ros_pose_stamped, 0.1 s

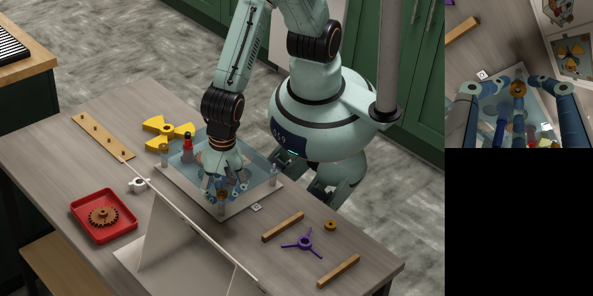R 426 171 69, -1 0 -100, 55 -84 -1, 33, tips 0 -24 146, 21 12 146, -22 12 147. Base. Camera 1171 1030 1115, -51 -59 -63, -77 64 2
pose: {position: {x: 0.4261, y: 0.1708, z: 0.0692}, orientation: {x: -0.958, y: -0.287, z: 0.004, w: 0.002}}
gripper: {position: 0.0332}
thumb: {thumb_x: 0.0000, thumb_y: -0.0245, thumb_z: 0.1463}
index: {index_x: 0.0212, index_y: 0.0123, index_z: 0.1464}
middle: {middle_x: -0.0216, middle_y: 0.0123, middle_z: 0.1468}
base: {forward: 0.0000, left: 0.0000, turn_left: 0.000}

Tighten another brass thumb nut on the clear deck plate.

pose: {position: {x: 0.4260, y: 0.1708, z: 0.0702}, orientation: {x: -0.853, y: -0.521, z: 0.007, w: 0.004}}
gripper: {position: 0.0334}
thumb: {thumb_x: 0.0000, thumb_y: -0.0238, thumb_z: 0.1463}
index: {index_x: 0.0213, index_y: 0.0125, index_z: 0.1464}
middle: {middle_x: -0.0216, middle_y: 0.0124, middle_z: 0.1468}
base: {forward: -0.0001, left: -0.0001, turn_left: 0.000}
